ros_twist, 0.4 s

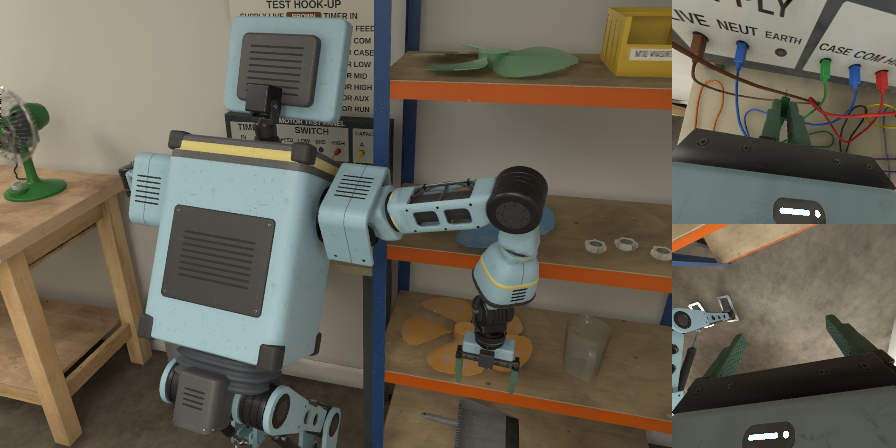R 104 -545 713, 0 -1 -100, 0 -100 1, 110. L 534 257 937, 67 0 -75, 1 -100 1, 11. Base. Camera -915 -597 1611, 83 34 -44, 37 -93 -3

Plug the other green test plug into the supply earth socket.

right_twist: {linear: {x: 0.000, y: 0.000, z: 0.000}, angular: {x: 0.00, y: 0.00, z: 0.00}}
right_gripper: {position: 0.110}
left_twist: {linear: {x: 0.092, y: 0.014, z: -0.017}, angular: {x: -0.01, y: 0.00, z: 0.14}}
left_gripper: {position: 0.000}
cmd_vel: {linear: {x: 0.000, y: 0.000}, angular: {z: 0.000}}
